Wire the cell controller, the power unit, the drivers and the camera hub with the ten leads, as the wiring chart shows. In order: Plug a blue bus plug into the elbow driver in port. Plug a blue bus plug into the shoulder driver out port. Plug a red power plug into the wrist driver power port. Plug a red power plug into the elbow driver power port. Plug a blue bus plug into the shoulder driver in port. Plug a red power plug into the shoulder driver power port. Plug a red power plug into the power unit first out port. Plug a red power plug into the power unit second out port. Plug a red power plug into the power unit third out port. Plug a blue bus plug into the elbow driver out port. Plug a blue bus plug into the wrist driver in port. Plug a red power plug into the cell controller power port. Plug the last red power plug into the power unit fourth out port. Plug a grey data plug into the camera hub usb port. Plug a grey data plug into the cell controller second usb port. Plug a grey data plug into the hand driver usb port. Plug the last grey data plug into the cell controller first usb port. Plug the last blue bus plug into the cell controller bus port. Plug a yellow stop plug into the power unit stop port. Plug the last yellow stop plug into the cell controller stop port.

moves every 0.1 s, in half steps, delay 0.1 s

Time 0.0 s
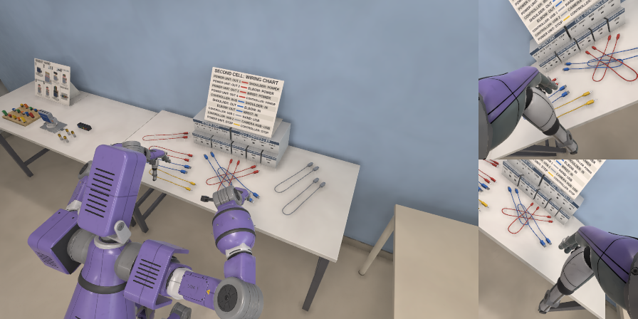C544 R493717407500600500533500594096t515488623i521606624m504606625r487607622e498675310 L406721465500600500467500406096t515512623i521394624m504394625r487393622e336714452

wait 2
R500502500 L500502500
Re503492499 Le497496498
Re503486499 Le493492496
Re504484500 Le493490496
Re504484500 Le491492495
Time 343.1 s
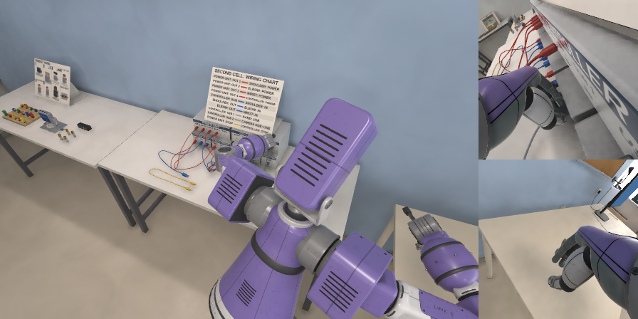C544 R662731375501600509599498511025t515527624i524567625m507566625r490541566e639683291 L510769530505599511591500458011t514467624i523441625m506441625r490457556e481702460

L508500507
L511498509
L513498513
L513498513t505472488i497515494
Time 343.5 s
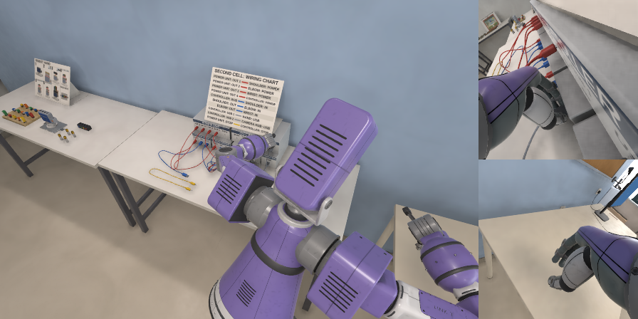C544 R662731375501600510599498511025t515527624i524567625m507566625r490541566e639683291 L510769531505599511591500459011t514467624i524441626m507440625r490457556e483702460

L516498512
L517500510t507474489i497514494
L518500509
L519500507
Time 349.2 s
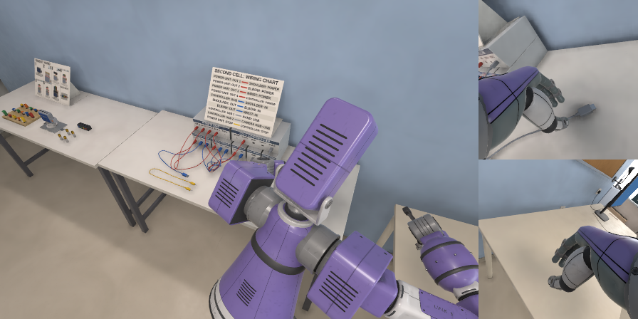C544 R662731375501600509599498511025t515527624i524567625m507566625r490541566e639683291 L592765485509599505534502406028t515475624i524432626m507432626r490460566e521712454

L523514509500502500500
L544530517501504498500
L545548515501504498500
L530558508
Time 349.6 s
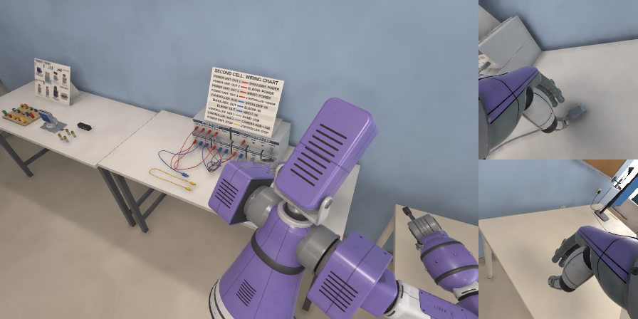C544 R662731375501600509599498511025t515527624i524567625m507566625r490541566e639683291 L598770487510599505532502405028t515475624i524432626m507432626r490460566e527713451

L514542504
hold
hold
hold
Lt500497500i500503500m500503500
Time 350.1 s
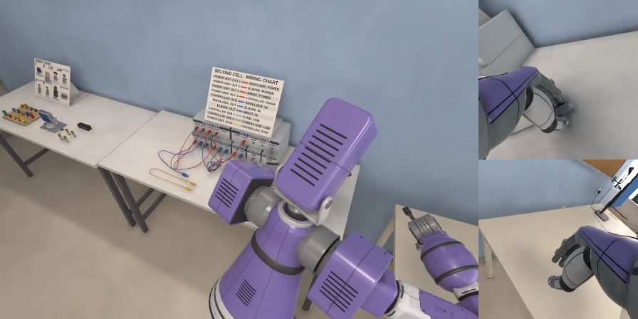C544 R662731375501600509599498511025t515527624i524567625m507566625r490541566e639683291 L600776488510599505532502405027t515475624i524432626m506432625r490460566e530714449

Lt500492500i500505500m500508500
Lt500490500i500506500m500505500
Lt500496500i500506500m500505500
Lt500501500i500506500
Lt500496499i499503499m500503499
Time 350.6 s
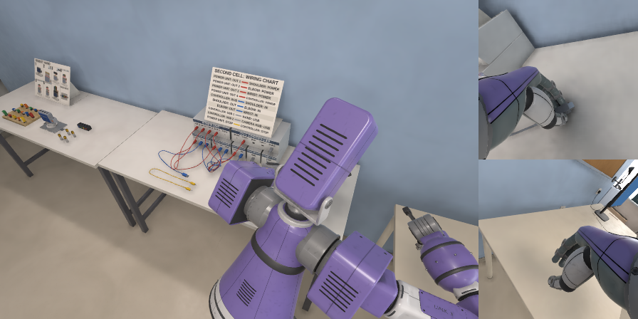C544 R662731375501600509599498511025t515527624i524567625m507566625r490541566e639683291 L600775488510599505532502405015t515468625i524438626m507438625r490460566e530714449

Lt501486496i499504498m499506498r500499498
Lt502477492i498507497m499509496r500500497
Lt503478492i499509497
Lt502479492i498511496m500510495r500500497
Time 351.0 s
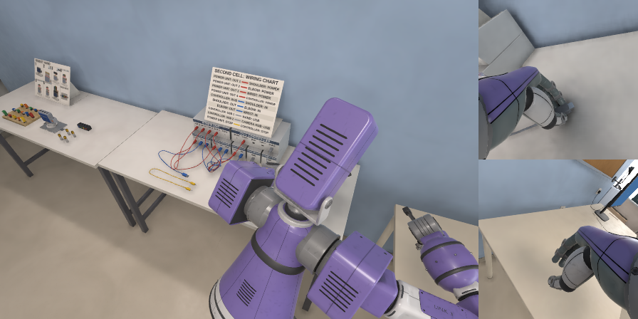C544 R662731375501600509599498511025t515527624i524567625m507566625r490541566e639683291 L600776488510599505532502405012t515466624i523439625m506439625r490460564e530714449

Lr500500497
hold
L502500501m499510496r500500497
hold
